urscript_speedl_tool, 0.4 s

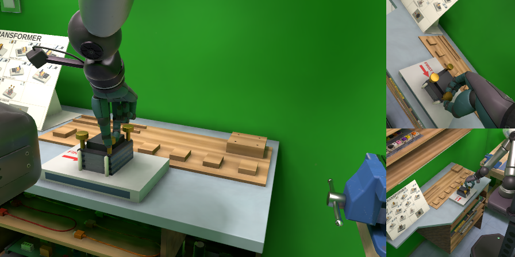R -153 249 594, 4 100 -2, -4 3 100, 16, tips 15 31 124, 24 63 125, 6 61 125, -10 43 56, -22 42 50. Base. Camera 361, 2 34 94, 100 -6 0

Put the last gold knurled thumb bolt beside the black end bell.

speedl(in_tool([0.001, -0.001, 0.001, 0.09, 0.06, 2.06]), a=5)
rq_move(251)
set_thumb([0.000, 0.000, 0.000])
set_index([0.000, 0.000, 0.000])
set_middle([0.000, 0.000, 0.000])
set_ring([0.000, 0.000, 0.000])
set_little([0.000, 0.000, 0.000])
set_base([0.000, 0.000, 0.000])
